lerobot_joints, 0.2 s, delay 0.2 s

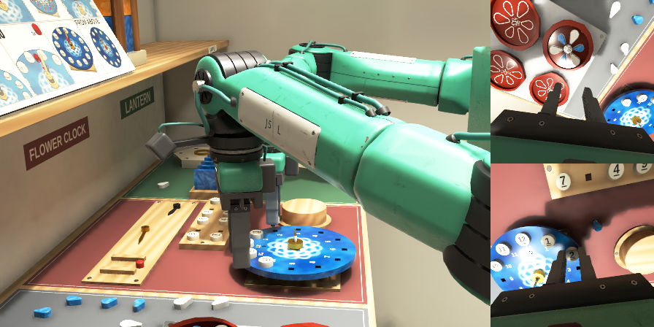R joints 97 15 -92 102 -84 88 -94, 505 35 67, 0 -1 -100, 0 -100 1, 21. L joints 100 66 -86 113 99 -101 -116, 508 352 137, 0 0 -100, 28 -96 0, 36. Torso joints 483. Base. Camera 381 1021 435, 17 -95 -26, -99 -16 -3
{"right_j1.pos": 96.6, "right_j2.pos": 15.0, "right_j3.pos": -92.4, "right_j4.pos": 101.7, "right_j5.pos": -83.9, "right_j6.pos": 88.3, "right_j7.pos": -93.6, "right_grip.pos": 19, "left_j1.pos": 100.3, "left_j2.pos": 66.0, "left_j3.pos": -86.1, "left_j4.pos": 113.2, "left_j5.pos": 99.0, "left_j6.pos": -100.6, "left_j7.pos": -115.9, "left_grip.pos": 33, "t1.pos": 483.1, "forward.pos": 0.0, "left.pos": 0.0, "turn_left.pos": 0.0}

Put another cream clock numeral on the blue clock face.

{"right_j1.pos": 96.3, "right_j2.pos": 14.2, "right_j3.pos": -92.4, "right_j4.pos": 101.7, "right_j5.pos": -84.2, "right_j6.pos": 87.9, "right_j7.pos": -92.8, "right_grip.pos": 0, "left_j1.pos": 100.3, "left_j2.pos": 66.0, "left_j3.pos": -86.1, "left_j4.pos": 113.2, "left_j5.pos": 99.0, "left_j6.pos": -100.6, "left_j7.pos": -115.8, "left_grip.pos": 33, "t1.pos": 483.1, "forward.pos": 0.1, "left.pos": 0.0, "turn_left.pos": 0.0}
